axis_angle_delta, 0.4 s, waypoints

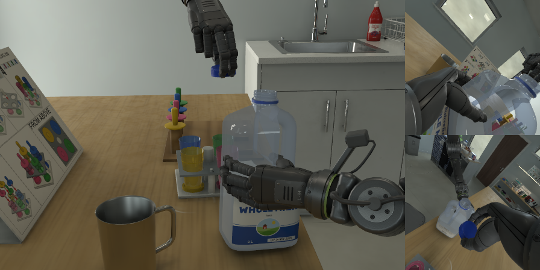R 498 -107 268, -9 0 -100, -3 100 1, 34, tips 14 16 104, 20 63 106, 5 62 105, -9 36 47, -18 35 43. L 484 10 149, 10 -100 -2, -100 -10 1, 63, tips 10 0 105, 17 -75 106, 3 -76 106, -10 -77 102, -23 -77 91. Base. Camera 685 610 407, -20 -92 -33, -98 21 -1

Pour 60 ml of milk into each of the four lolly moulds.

right position: 3.0 -9.6 -2.0; rotation: -0.04 0.18 -0.98 27.0; gripper: 1.9; thumb: 0.1 2.0 -0.5; index: -0.2 -1.2 -0.3; middle: 0.0 -0.9 -0.3
left position: -2.6 -3.1 1.8; rotation: -0.04 1.00 -0.02 12.1; gripper: 4.6; thumb: 0.4 -3.3 -0.1; index: 0.0 2.3 -0.3; middle: 0.0 1.3 -0.2; ring: 0.1 0.7 0.0; little: 0.0 1.0 0.2
base: 0.0 0.0 0.0
